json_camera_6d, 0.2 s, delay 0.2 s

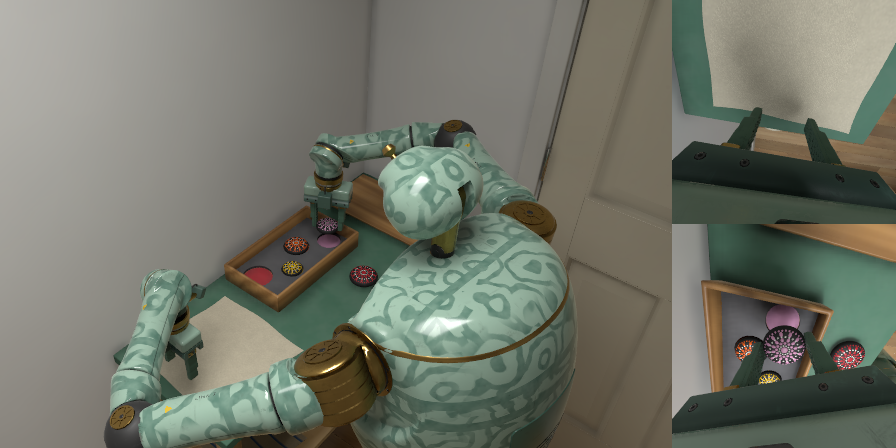R -20 -2 1685, -2 78 63, 97 16 -17, 55. L -314 283 1365, -2 77 63, 76 42 -49, 60. Base. Camera 1944, 1 -77 -63
{"right": {"position": [-0.020, -0.002, 1.685], "rotation": [0.229, -0.607, 0.761, 0.973, 0.160, -0.165], "gripper": 0.055}, "left": {"position": [-0.314, 0.283, 1.365], "rotation": [0.647, -0.476, 0.595, 0.762, 0.420, -0.493], "gripper": 0.060}, "base": [0.000, 0.000, 0.000]}

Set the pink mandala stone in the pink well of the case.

{"right": {"position": [-0.019, -0.006, 1.698], "rotation": [0.255, -0.607, 0.752, 0.967, 0.178, -0.184], "gripper": 0.045}, "left": {"position": [-0.314, 0.283, 1.365], "rotation": [0.647, -0.476, 0.595, 0.762, 0.420, -0.493], "gripper": 0.060}, "base": [0.000, 0.000, 0.000]}
